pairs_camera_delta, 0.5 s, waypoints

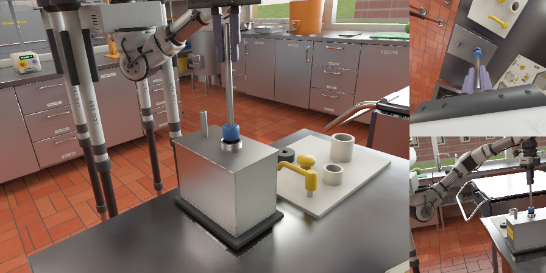R 38 -136 507, 7 91 41, 97 2 -23, 12. Camera 1330, -7 -91 -40

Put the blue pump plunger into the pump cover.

position x=+5 y=+72 z=+32 grip=-12
